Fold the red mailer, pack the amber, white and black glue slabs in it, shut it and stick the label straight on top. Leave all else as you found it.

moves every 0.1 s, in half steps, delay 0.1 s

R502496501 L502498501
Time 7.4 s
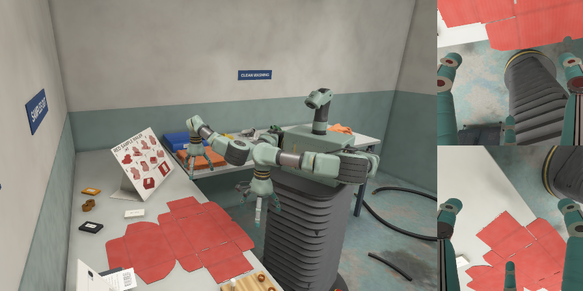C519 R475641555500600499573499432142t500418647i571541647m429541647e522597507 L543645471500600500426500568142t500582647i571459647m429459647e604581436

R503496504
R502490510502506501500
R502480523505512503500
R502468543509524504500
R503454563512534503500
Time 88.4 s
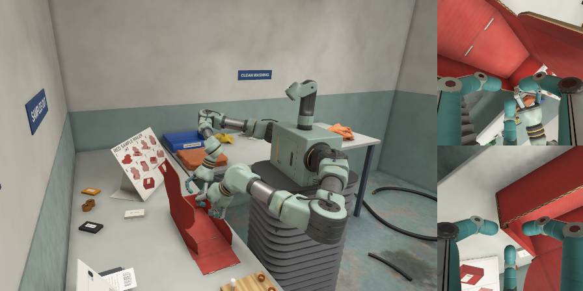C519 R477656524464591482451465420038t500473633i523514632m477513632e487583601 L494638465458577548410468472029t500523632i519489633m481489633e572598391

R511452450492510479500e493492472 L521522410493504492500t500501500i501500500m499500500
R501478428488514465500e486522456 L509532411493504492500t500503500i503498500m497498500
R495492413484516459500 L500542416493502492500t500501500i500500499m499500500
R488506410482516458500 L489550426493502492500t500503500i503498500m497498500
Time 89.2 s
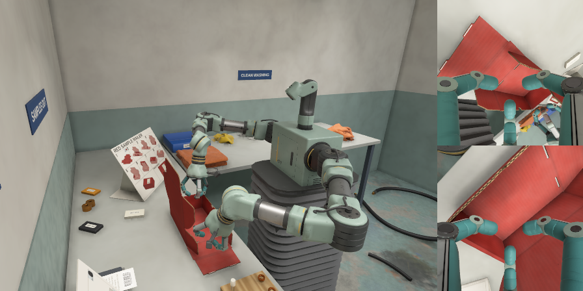C519 R476649502493596473430476432039t500473633i524514632m476514632e484587588 L495651438467584543406475477038t500527632i523486633m477486633e581600388

R490600475491510478500 L437570492493502492500m498499500
R497588492 L450554498494502495500i502499500
R502556501497502496500 L472532502
L490510502
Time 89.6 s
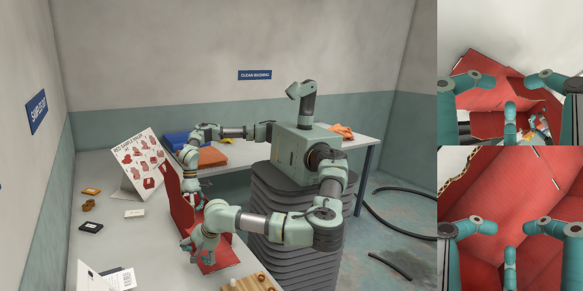C519 R474664495506594467423484438039t500473633i524514632m476514632e484601583 L485663436472587540405479479044t500530632i526485633m474485633e570604393

hold
hold
hold
hold
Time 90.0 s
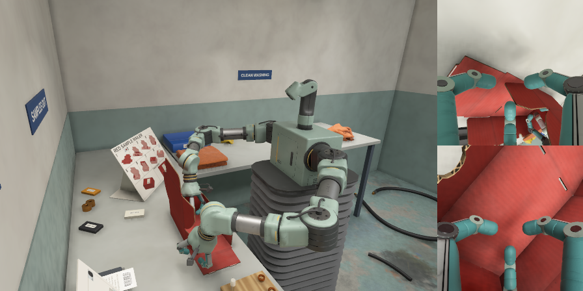C519 R474667495507594467423484438039t500473633i524514632m476514632e484603584 L484665435472588539404479479044t500530632i526485633m474485633e568605394

hold
L500496504
R502496505
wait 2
L501496503
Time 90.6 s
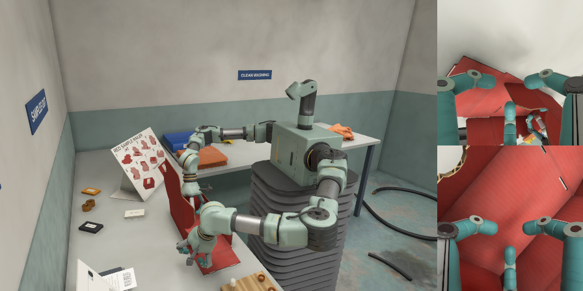C519 R474667496507594467423484438039t500473633i524514632m476514632e484603584 L484665436472588539404479479044t500530632i526485633m474485633e568605394

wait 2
R506522501500498500500 L526496506500498500500
R511546501500496500500 L547496513500496500500
R513556502 L543500530
R508544502 L521502545
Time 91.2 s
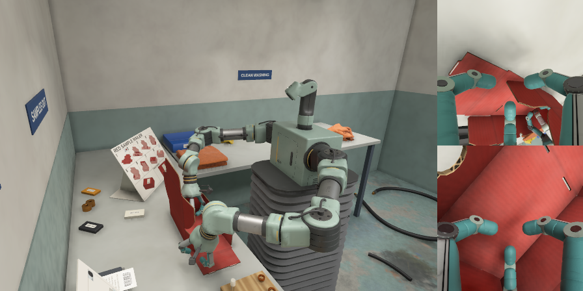C519 R475670496507594467423484438039t500473633i524514632m476514632e484605584 L487664436472588539405479479044t500530632i526485633m474485633e571605393

R504530502499498502500 L494506559500498500500
R503530504 L482510567
R501530503t500499502m499500502 L495510566
Rt500498503 L518506564
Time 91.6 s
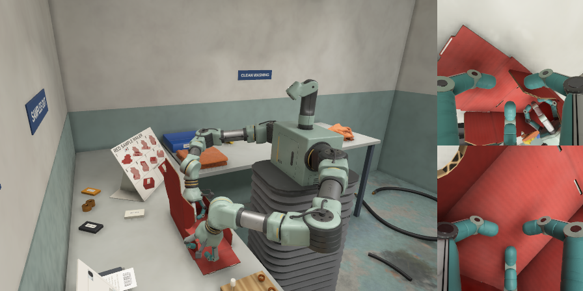C519 R476674495506594467424483437038t500474630i524514632m477514630e484607583 L488665445471588538405478477044t500530632i526485633m474485633e569606394

Rt500497504m497499504 L533504566e491500505
Rt500497505 L533504571
Rt500497506m495500505 L519504576497500501500
Rt500497506 L505506578493498506500
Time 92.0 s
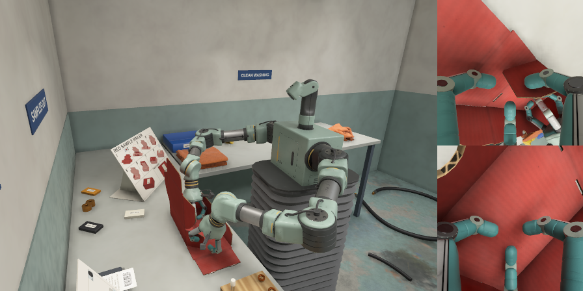C519 R476674495506594467424483437037t500473629i524514632m479514630e484607583 L492667456471588538405478477045t500531633i526485633m474485633e567607395

Rt500496507m494500506 L486506575484496510500
L471506570476494513500
Rt500496507m493500506 L453504562471494515500
R501530503t500495507m492500506 L443502550471494515500
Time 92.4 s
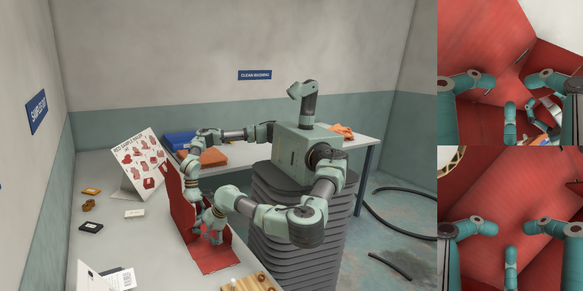C519 R476674495507594467424483437037t500473631i524514632m479514631e484607583 L491668468466589531407473477044t500530632i526485633m474485633e559607399

L455502534480494510500t500501501
Rm491501505 L473500516488496506500
Rm490501505
Rt500494506 Lt500501500
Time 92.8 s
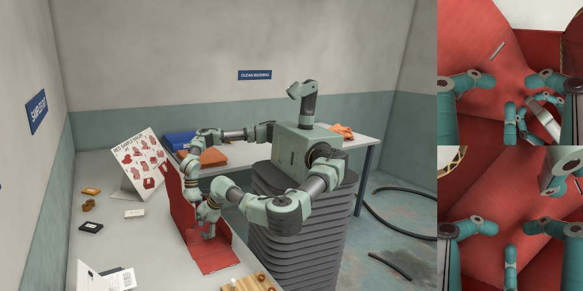C519 R476674495507594467424483437037t500473632i524514632m479513632e484607583 L483668474460590518410464478044t500530633i526485633m474485633e548606407

Rm489501505
Rt500494507 L503496499
Rt500493507m488502505 L508478497
L517458493
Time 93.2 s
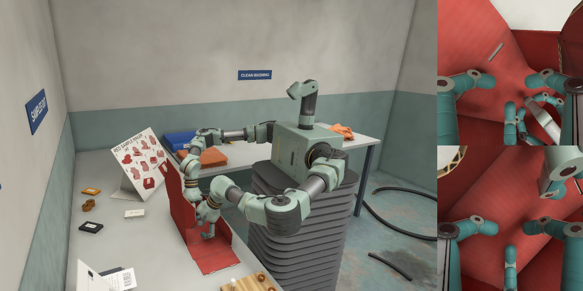C519 R476674495507594467425484436037t500473632i524514632m479513632e484607583 L483668474459590517410463478045t500531633i526485633m474485633e548606408

Rm487502505 L529436485
L542428473
Rt500492507m486502505 L559444451506502496500
L574466429513504491500e599484432
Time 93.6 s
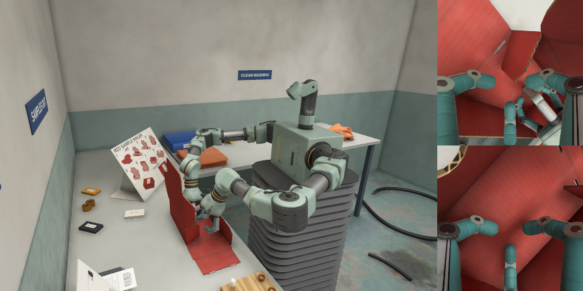C519 R476673495507594467425484436037t500473632i524514632m478513632e484607583 L488658471459590517410463478045t500531633i526485633m474485633e551601404

Rm485503505 L583486409519506489500t500499500e627496423
Rt500491507 L589496403521506488500e637502430
Rm485503505 L593502411525508485500e639504440
Rm485503505 L596506433527508486500
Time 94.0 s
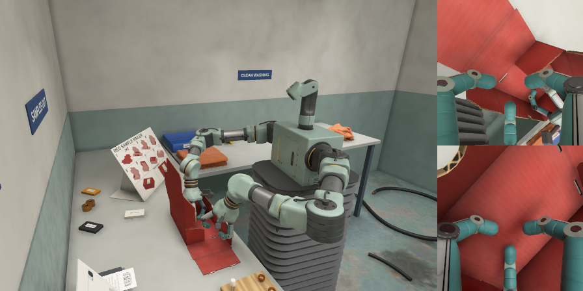C519 R476673495507594467425483436038t500473632i524514632m477513632e484607583 L503656456465589528407471477044t500530633i526485633m474485633e570599393

Rt500491507 L596516475520506490500
L587530513
L547544540
L504552546
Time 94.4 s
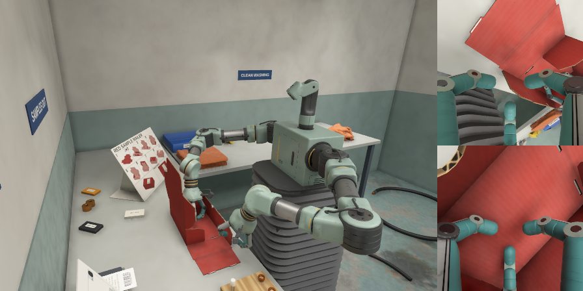C519 R475673495507594468425483436040t500472633i524514632m475513632e484607583 L518659452471588538405478477044t500530633i526485633m474485633e589601386

Rm487504505 L462544533
L438530510
Rt500491507 L427514494
L423504490
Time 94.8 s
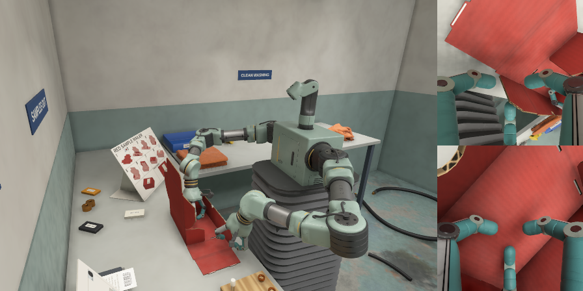C519 R475673495507594468425483436040t500472633i524514632m475513632e484607582 L513666457471588538405479478044t500530633i526485633m474485633e583605388

L421502498
Rm488504505 L421502509
L424504526497500496500
L432502541496500494500e417494540
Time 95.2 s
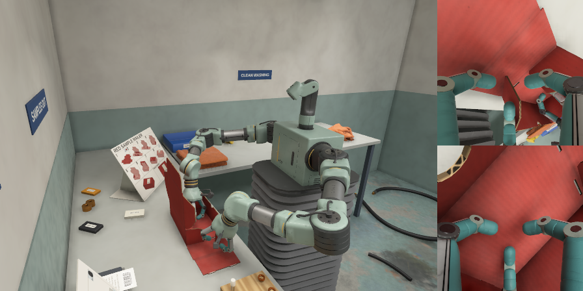C519 R475673495507594468425483436040t500473633i524514632m475514632e484607582 L500667457471588539405479478045t500530633i526485633m474484633e574606392

L444500557492500489500m499502500
Rm489504505 L458498569488500488500
L479498576485500486500m498502500
Rm490504506 L497498576486500487500
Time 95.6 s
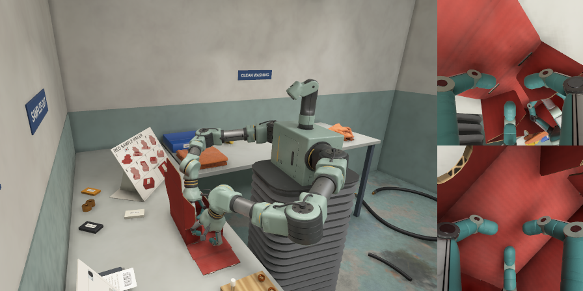C519 R475673495507594468425484436040t500472633i524514632m475514632e484606582 L491667465477591535404483479044t500530633i526485633m474485633e560605399

Rt500490506 L505500555489500490500t500501500
hold
L502500510
Rm491504506 Lm500499500
